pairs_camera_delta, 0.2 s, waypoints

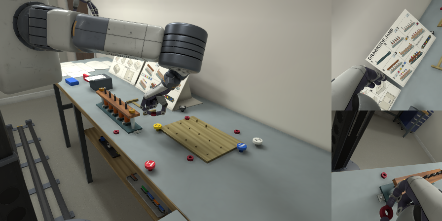R -47 20 935, 1 91 42, -97 -10 23, 9, tips 18 30 106, 18 63 108, 7 45 63, -10 43 56, -22 42 51. L -433 -499 1269, 0 91 42, -99 6 -12, 96, tips 15 12 123, 21 -106 124, 4 -106 125, -13 -107 122, -28 -104 102. Base. Camera 509, -1 -91 -42

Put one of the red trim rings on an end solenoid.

R: position x=-45 y=-28 z=+29 rotation rx=+0.2 ry=-0.1 rz=+0.2 grip=-9 thumb thumb_x=-1 thumb_y=+5 thumb_z=-3 index index_x=+1 index_y=-7 index_z=-4 middle middle_x=+0 middle_y=-1 middle_z=+0 ring ring_x=+0 ring_y=+0 ring_z=+0 little little_x=+0 little_y=+0 little_z=+0 | L: position x=+0 y=+0 z=+0
